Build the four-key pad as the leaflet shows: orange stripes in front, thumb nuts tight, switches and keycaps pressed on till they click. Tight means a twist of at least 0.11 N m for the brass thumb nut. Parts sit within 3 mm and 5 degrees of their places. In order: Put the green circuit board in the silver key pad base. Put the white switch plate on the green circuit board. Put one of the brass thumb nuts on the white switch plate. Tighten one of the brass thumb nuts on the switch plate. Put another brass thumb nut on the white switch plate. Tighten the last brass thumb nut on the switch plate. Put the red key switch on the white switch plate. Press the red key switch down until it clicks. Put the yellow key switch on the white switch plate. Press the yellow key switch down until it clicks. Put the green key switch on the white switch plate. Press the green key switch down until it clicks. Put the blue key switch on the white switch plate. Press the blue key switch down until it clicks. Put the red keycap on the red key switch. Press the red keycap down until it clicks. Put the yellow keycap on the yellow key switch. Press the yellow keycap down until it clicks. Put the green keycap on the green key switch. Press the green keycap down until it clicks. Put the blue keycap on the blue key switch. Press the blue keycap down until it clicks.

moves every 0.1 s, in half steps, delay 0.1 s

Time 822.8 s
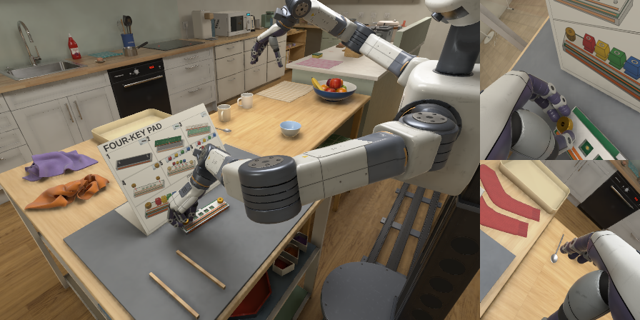C532 R524556516500600500417500556096t515488623i521606624m504606625r487607622l472604602e614540535 L454645402500600501586500551018t516469624i524437625m505435625r491459557l478459551e510569341

L500502502498390498500t499503501i500502501m501503501r499501509l501502509e479518596
L502500502498430498500t500493498i499503499m501503499l501502508
L502500502500478498500t502478493i498511497m500510496r499500505l501501504
L502500498500536500500t504463483i497518493m499517491r500499498l501499498
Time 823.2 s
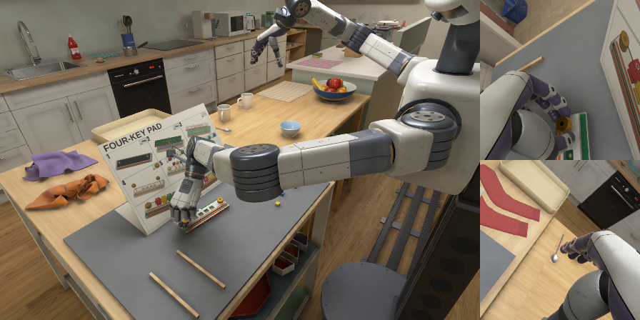C532 R524557516500600500417500556096t515488623i521606624m504606625r487607622l472604602e614540535 L454645402500600500541500591015t516468623i524438625m506437625r490460564l479461558e506572358

L500500498500578500500i497518493m499517492r500500497
L502498496500602500500t503468484r500500497l501500498e520482416
L502498496500610500500t501472487i498514494m501514494r500500497l500500498
L500500496500614500500t500476489i498512495m501511495l500500498
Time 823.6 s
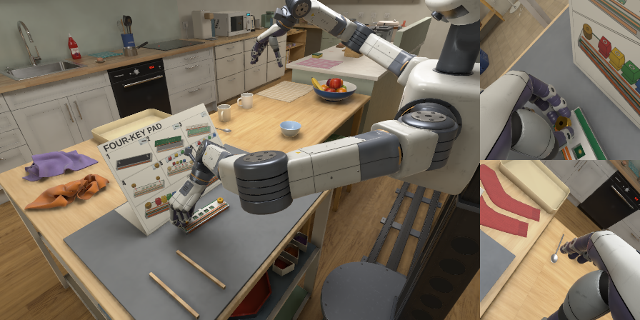C532 R524556516500600500417500556096t515488623i521606624m504606625r487607622l472604602e614540535 L454645402500600500582500557010t517464623i523440625m504439624r490459561l479461555e508571348

L500500496500614500500t499481492i499509496m501508496r500499497l500500498e539488410
L500500496500612500500t498486495i499506498m501506498r500499497l500499498
L500500496500608500500t497490497i499504499m501504499l500499498e533484437
L498500496502594500500t497492497r500499498
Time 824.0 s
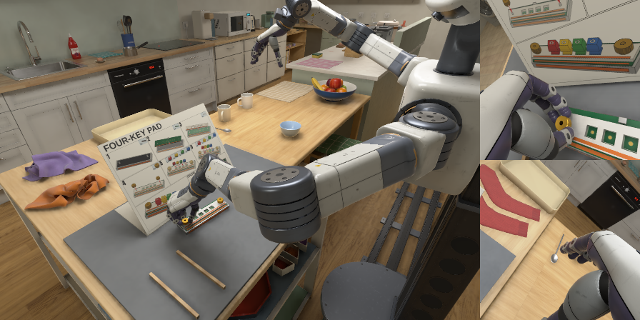C532 R524556516500600500417500556096t515488623i521606624m504606625r487607622l472604602e614540535 L454645402500600499598500482012t516465623i524439624m506438625r490459558l479460553e514568330

L498500496502576500500i499504499m500505498l500499499
L498500498502564500500t499491497i499505498r500499499
L498500498502556500500t500486496i499508498m500507497
L496498498502536500500t501482494i498510497m500510496
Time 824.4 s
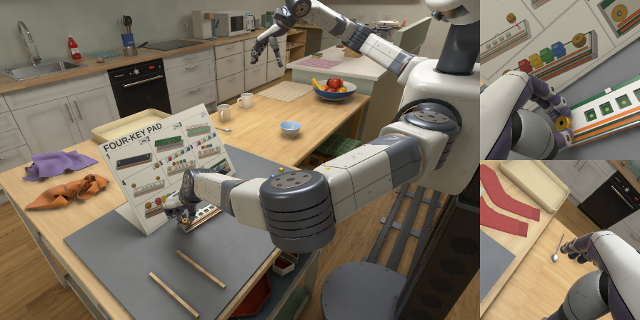C532 R524556516500600500417500556096t515488623i521606624m504606625r487607622l472604602e614540535 L454645402500600499576500435013t515466623i523439625m506437625r490458556l478459551e518566324

Lt501479492i498511496m500511495
L498500500t501480492i498510496m499510495
Lt500483494i499509497m499508497
Lt500484494i499508497m499507497
L498498500500498500500t500492498i499504499m500504499e498494502
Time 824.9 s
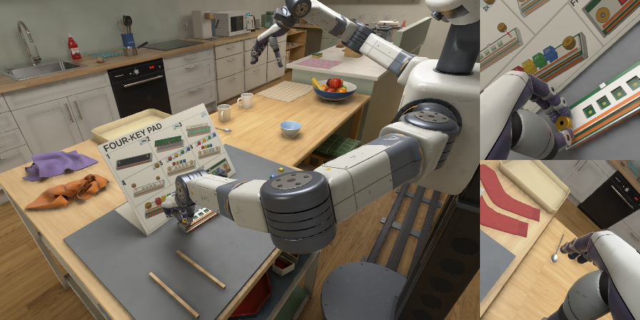C532 R524556516500600500417500556096t515488623i521606624m504606625r487607622l472604602e614540535 L454645402500600500568500427012t515466623i524439625m506438624r490458556l478459551e518567324

L498500500500496500500t500499500i499500500m501500500e496492502
L500500500500482500500t500502500i499498500m501498500e498496500
L500502500500460500500t500502500i500498500m501497500
L500502500500442500500
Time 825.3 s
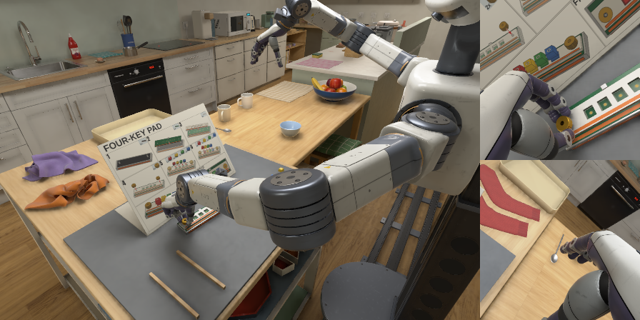C532 R524557516500600500417500556096t515488623i521606624m504606625r487607622l472604602e614540535 L454645402500600500572500430015t516467624i523438625m506437625r490458556l478459551e518566324

L500500502500432500500
L500500502500420500500m500501500
L500500502500408500500
L500500504500398500500
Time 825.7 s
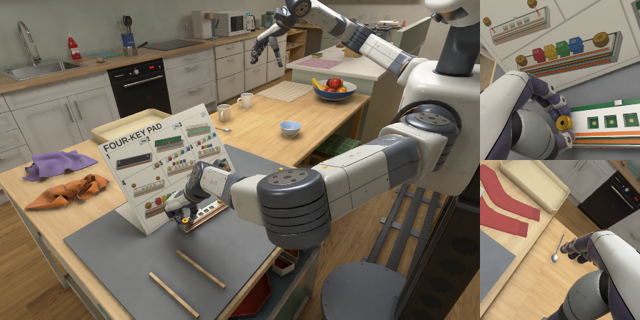C532 R524556516500600500417500556096t515488623i521606624m504606625r487607622l472604602e614540535 L454645401500600500595500470018t516469624i524436625m507435625r490458556l478459551e516567327

L500500504500390500500e460508582
L500500504498388500500
L500500502498386500500
L500502502498386500500e470514601
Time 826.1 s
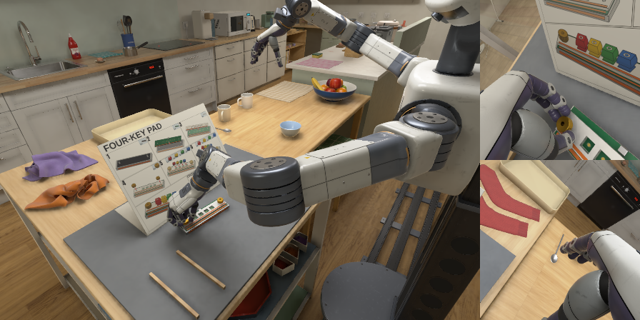C532 R524556516500600500417500556096t515488623i521606624m504606625r487607622l472604602e614540535 L454645402500600501591500542018t515469624i524436625m507436625r490458556l478459551e510568341

L500502502498392498500t500501500i500502500m499503500r500502510l501502508
L500500502498430498500t500491498i499504499m499504499r500502509
L502500500500478498500t502476492i498511497m499511496r500501505l501501504
L502500500500534500500t504466484i498516494m499515492r500500497l500499498
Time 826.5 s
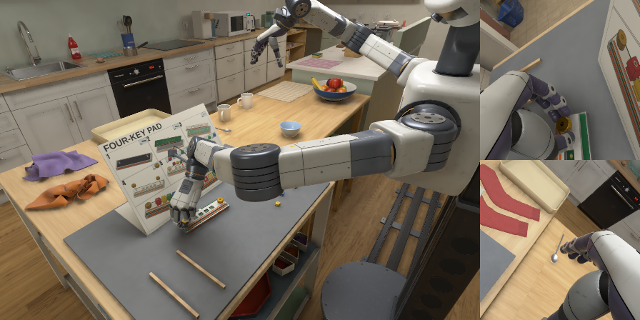C532 R524557516500600500417500556096t515488623i521606624m504606625r487607622l472604602e614540535 L453645402500600500543500590016t515469624i523438625m506437625r490460563l479461557e505572358

L502500498500578500500t504471487i498514495m499514493r500500497
L502500498500602500500t503473488i498514495m500514494r500500497l500500498e520478416
L500498496500610500500t501474489r500500497l500499498
L500498496500614500500t499478491i498512496m501511496l500499498
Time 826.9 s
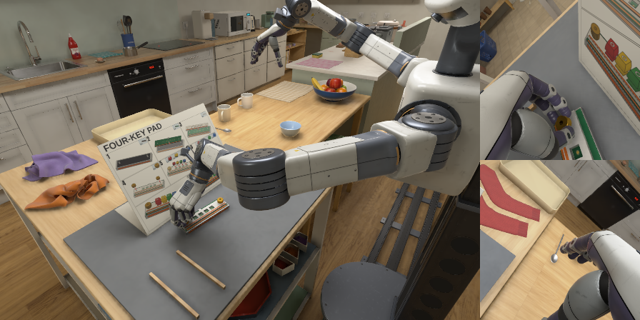C532 R524556516500600500417500556096t515488623i521606624m504606625r487607622l472604602e614540535 L454646402500600500576500565010t518464623i524439625m505439624r490460561l479460555e507570348

L500500496500616500500t498482493i498508497m500508496r500499497l500499498
L500500496500614500500t497488496i499505498m500505498l500499498e540490420
L500500496500610500500t496493498i499503499m500503499r500499498l500499498
Re502498500 L498500498502594500500t496496499i500502500m501502500l500499498e523482462
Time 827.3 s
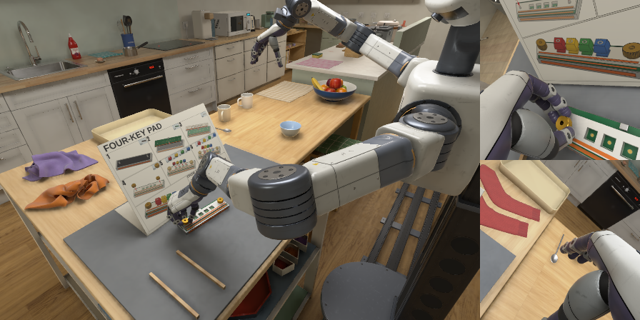C532 R524556516500600500417500556096t515488623i521606624m504606625r487607622l472604602e614540535 L454645402500600499600500491011t517465623i524439625m506439625r490459558l478459553e514568330

L498500498502574500500i499503499m501503499r499499499l500500499
L498500498502564500500t498494498m500504498
L498500498502556500500t499496499i499502499m500503499
L498500498502532500500t500498500i500501500m500501500r501500500
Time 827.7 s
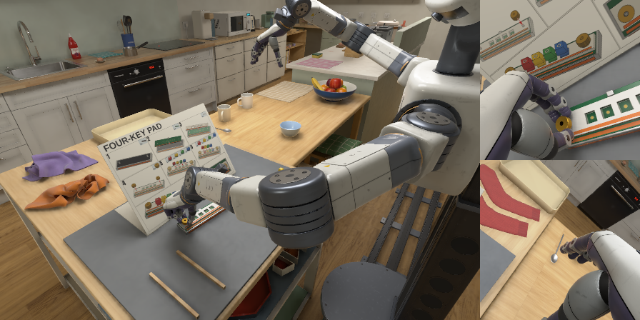C532 R524556516500600500417500557096t515488623i521606624m504606625r487607622l472604602e614540535 L454645402500600499579499439013t515466624i524439625m506438625r490458556l478458551e517565325

L498500498502506500500t500501500i500499500m500499500
L500502500500474500500t500503500i500497500m500497500
Re500500500 L500502500500452500500t500503500i500497500m500496500e500514498
L500500502500442500500i500498500
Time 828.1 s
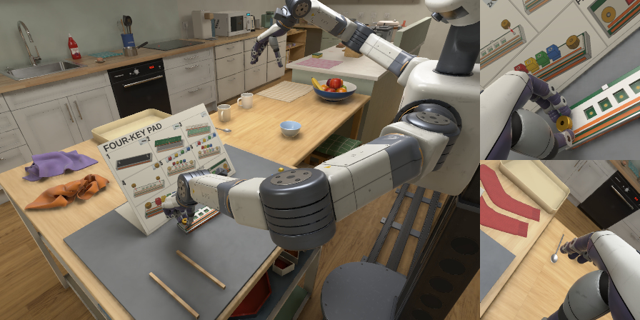C532 R524556516500600500417500556096t515488623i521606624m504606625r487607622l472604602e614540535 L454645401500600500574500433016t515468624i524437625m506436625r491458556l478458551e518565325

L500500500500430500500t500502500m500499500r499501502l500500501
L500498504500414500500t500502500r499500503l500500503
L500498504500402502500r499501504
L500500504500394500500r500500504l501502505e464506568
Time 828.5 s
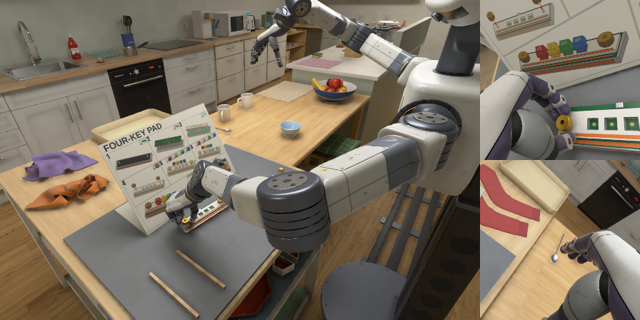C532 R524556516500600500417500556096t515488623i521606624m504606625r487607622l472604602e614540535 L454645401500600500597500476021t515471624i524435625m506434625r490459558l478458552e516568327

L498500502500390500500t500501500r500500504
L498500502498388500500r500499503l500501502
L500502504498386498500r500500502l500500502e466514601
L500500504498386498500r500500502
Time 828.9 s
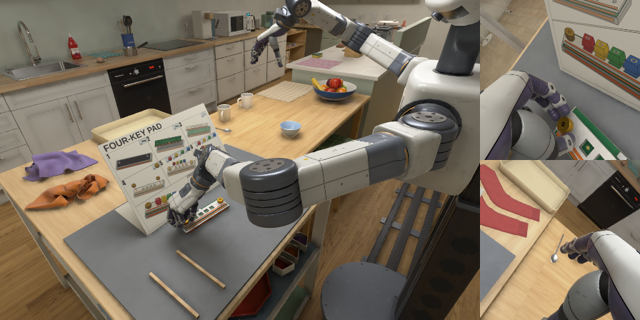C532 R524556516500600500417500556096t515488623i521606624m504606625r487607622l472604602e614540535 L454645402499600501587500550022t515472624i524435625m506434625r490459563l478460557e509571342

L502500502498406498500t500498500m500501500r500501503l501501503
L504502502498450498500t501486496i499506498m500507497r500501501l501501500
L502500500498500500500t500497500i500502500m500503500r500501501l501501501
L500500498500554500500t501485495i499507498m500507497r500500499l500500499e507484459
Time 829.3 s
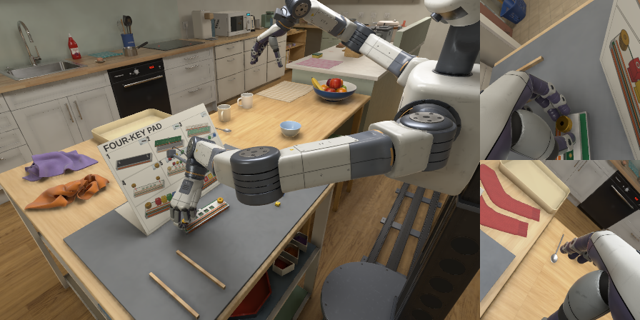C532 R524557516500600500417500556096t515488623i521606624m504606625r487607622l472604602e614540535 L454645402500600500542500591018t515469624i524436625m506436625r490459566l479461559e506574357

L500498498500590500500t503472488i498514496m499514494r500500497l500500498
L502500498500608498500t505461479i497519492m499519490
L502500496500612500500r500500497l501499497e531482405
L500498496500614500500t503464481i497518493m500517492r500500497
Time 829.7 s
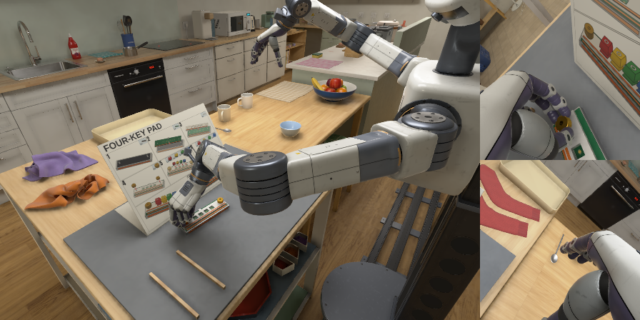C532 R524556516500600500417500556096t515488623i521606624m504606625r487607622l472604602e614540535 L454646402500600500581500558010t517465623i524439624m505439624r490459563l479461557e508571345

L498498496500612500500t500468484i497516494m501515493l501499498
L498498496502610500500t497472487i497514495m501512495r500500497l500500498
L498498496502604500500t495479490i498511496m502509496l500500498e528484447
L498500498502586500500t493486494i499508497m501506497r500499497l500500498
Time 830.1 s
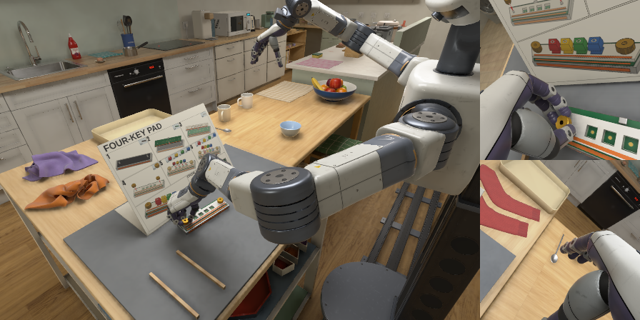C532 R524556516500600500417500556096t515488623i521606624m504606625r487607622l472604602e614540535 L454646402501600499599499483009t520463623i524439625m505440624r490459560l479460555e515569329

L498500498502570500500t492491496i499506498m501504498l500499498
L498500498502560500500t493493498i499503499m501504499r500499498l500499498
L496498498502548500500t496492498i499503499
L496498498502526500500t499487496i499505499m500508497r499499499l500499499
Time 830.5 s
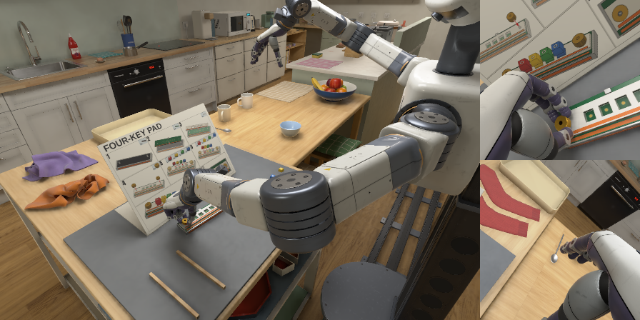C532 R524556516500600500417500556096t515488623i521606624m504606625r487607622l472604602e614540535 L454646402500600500576499435012t514465623i524440624m506437625r490459557l479459552e518567324

Lt501484494i498507498m500509496
Lm500510496
L496500500500500500500t501485495m500509497r500499499
hold
Li499507498
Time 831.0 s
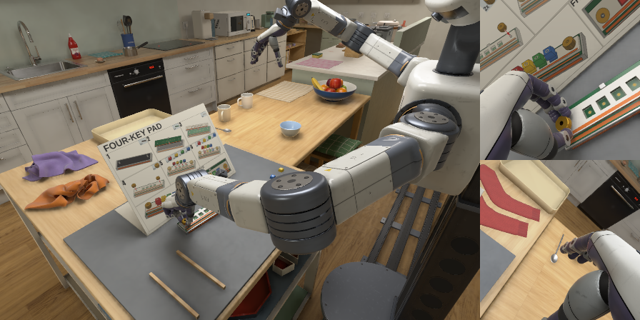C532 R524556516500600500417500556096t515488623i521606624m504606625r487607622l472604602e614540535 L454645402500600500568500427012t514466623i524439625m507438625r490458556l478458551e518567324

Lt500488496i499506498m500507497
L498500500500496500500t500495499i500502500m500503499
L498500500500492500500t500501500i500499500m500499500
L500500498500472500500t500503500i500497500m500497500
L500502498500452500500m500497500
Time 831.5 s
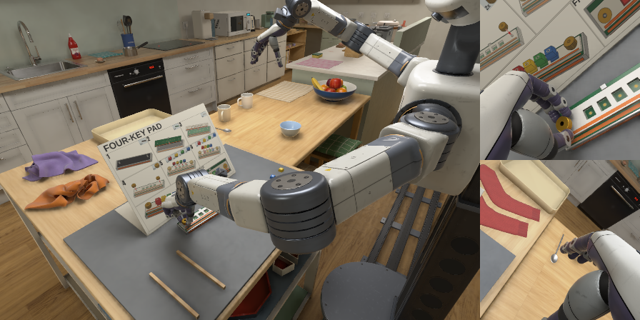C532 R524556516500600500417500556096t515488623i521606624m504606625r487607622l472604602e614540535 L454645402500600500570500429014t514467624i524439625m507438625r490457556l478458551e518567324

L500502500500440500500i499498500
L500500502500430500500
L500498504500416500500
L500500504500402500500e470506553
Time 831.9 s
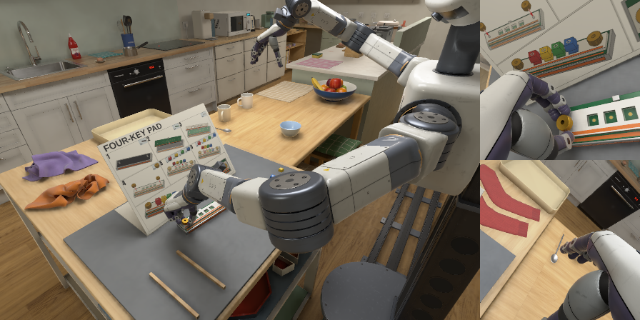C532 R524556516500600500417500556096t515488623i521606624m504606625r487607622l472604602e614540535 L454646401500600500592500461019t514469624i523436625m507435625r490457556l478458551e517567325

L500500504500394500500
L500500504498390500500t500501500r500501502l500501501
L500500502498388500500r500502504l500501503e463510592
L500502502498386500500t500501500r500502502l501502502
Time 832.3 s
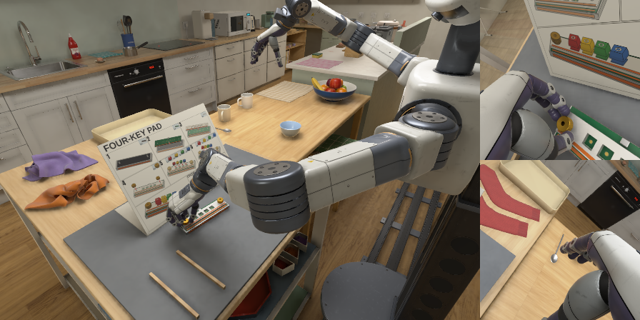C532 R524556516500600500417500556096t515488623i521606624m504606625r487607622l472604602e614540535 L454645402500600501595500531019t514469624i523436625m507435625r490457556l478458551e511569337

L500500502498386500500t501502500i501500500r500502503l501502503e472512601
L502502504498404498500t501499500m500501500r500501507l501502506
Lt502486497i499506499m499507498r500500505l500501505
L502500500500502498500t500500501i500501500m500502500r500500505l500500504
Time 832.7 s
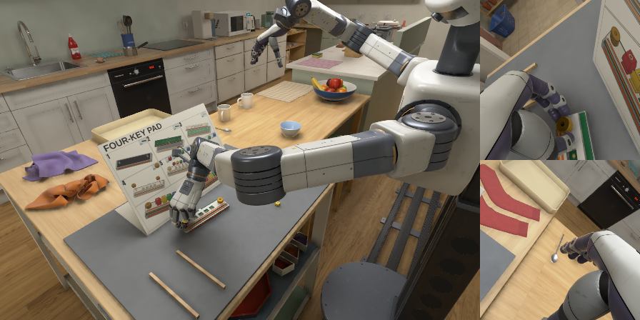C532 R524557516500600500417500556096t515488623i521606624m504606625r487607622l472604602e614540535 L454645402499600500547500588021t515471624i524436625m507435625r490460561l479461555e506572356

L500500498500554498500t501494499i499503500m500504499r500500501
L500500498500588500500t502480492i499511496m500510495r500499499l501499499
L502500498500606500500t504464482i497518493m499517492r500500497l501499497e525482408
L502500498500612500500t503468484i498514494m499515493r500500497
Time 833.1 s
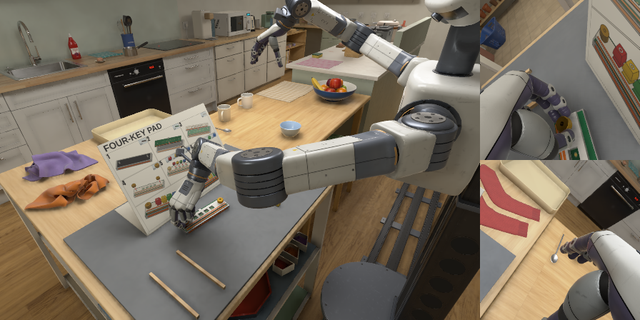C532 R524556516500600500417500556096t515488623i521606624m504606625r487607622l472604602e614540535 L454645402500600500569500573013t516467624i523439625m506438624r490460565l479461559e507571350

L502500496500614500500t502469485i498515495m499516493r500500497l501500498e537480404
L501498494500614500500t500471487i498514495m499515494r500500497l500500498
L500498496502610500500t499474488i498513495m500514494l500500498
L498500496502604500500t497480492i498510497m500511496r500500497l500500498e531488445
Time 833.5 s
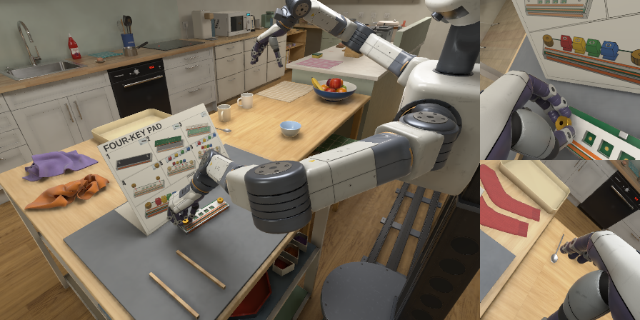C532 R524556516500600500417500556096t515488623i521606624m504606625r487607622l472604602e614540535 L454646402500600499600500503010t518464623i524440625m506438624r490460561l479460556e513568333

Re498504500 L498500496502586500500t496486495i499507498m501508497l500499498
Re498506500 L498500496502570500500t495490497i499504499m500506498r500499497l500499498e510488483
L498500496502560500500t496494498i499502499m500504498l500499498
L496500498500548500500t497497499i500500499m500503499l500499498
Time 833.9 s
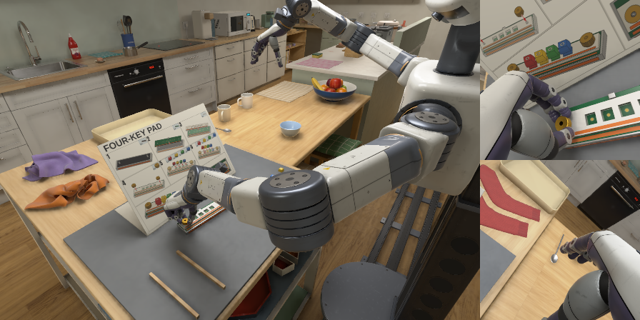C532 R524557516500600500417500556096t515488623i521606624m504606625r487607622l472604602e614541535 L454646402500600500583500444012t516465623i524440625m506437625r490460558l479459553e518566325

L496500498500526500500t497497499r500499499
Lt498493498i500502500m500505499r499498500
Lt499486495i499506499m499508497l500500501
Lt501480492i498509497m499511495
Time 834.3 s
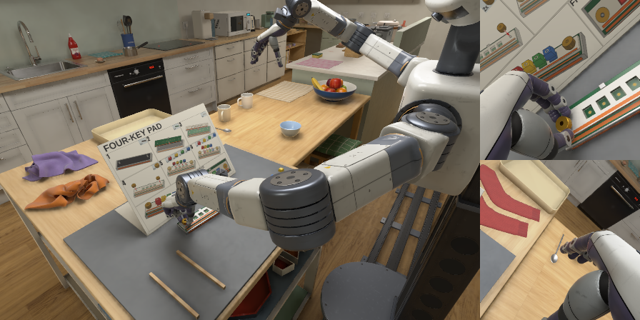C532 R524556516500600500417500556096t515488623i521606624m504606625r487607622l472604602e614540535 L454645402500600499568500427014t515467624i524438625m507437625r490458557l478458551e518566325

Lt500484495i499507498m500508497l501500500
L498500500502498500500t500494498i500502499m500503499l500500499
L498500500502492500500t500502500i500498500m501498500
L500500500500474500500t500504500i500496500m500496500
L500500500498454498500
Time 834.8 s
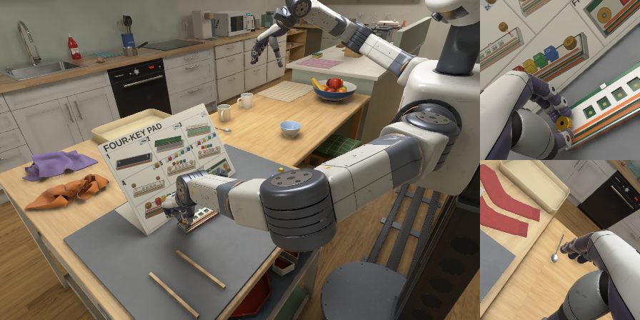C532 R524556516500600500417500556096t515488623i521606624m504606625r487607622l472604602e614540535 L454645402500600500570501428014t515467624i524439625m506437625r489457557l478458551e518566324

L500500502500442500500r500501500
L500500502500430500500
L500500502500416500500t500501500r500500502l500500501
L500500502500404500500i500499500r500500502l501502505
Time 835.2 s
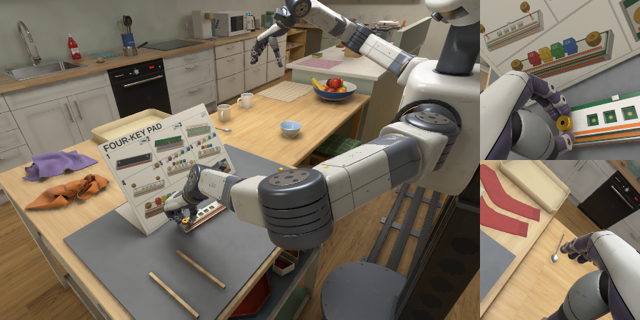C532 R524556516500600500417500556096t515488623i521606624m504606625r487607622l472604602e614540535 L454645402500600500592500460020t515470624i524436625m506434625r490458557l478459551e517566326

L500500504500394500500t500502501r500502506l501501504
L500502504498390500500l501503504e460508586
L500502504498388500500r500500504l501502503
L500500502498388500500r500500502l501501503e466510599
